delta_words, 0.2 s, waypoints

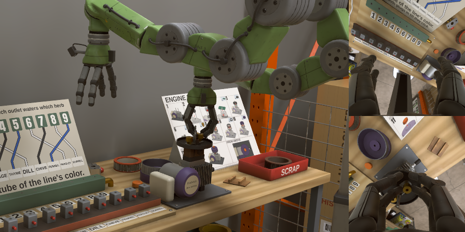R 104 442 1823, 0 100 0, 100 0 6, 10, tips 18 -15 145, 18 11 144, -18 17 146, -18 -17 146. L -203 303 1612, 0 100 0, 31 0 95, 126, tips 18 74 147, 18 -74 147, -18 -74 147, -18 74 147. Base. Camera 635, 1 21 98, 100 -5 0

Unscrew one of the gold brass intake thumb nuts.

R away 1 ccw 1 open 13t500495502i500508502m500504501r500497501 L right 0 B500500500
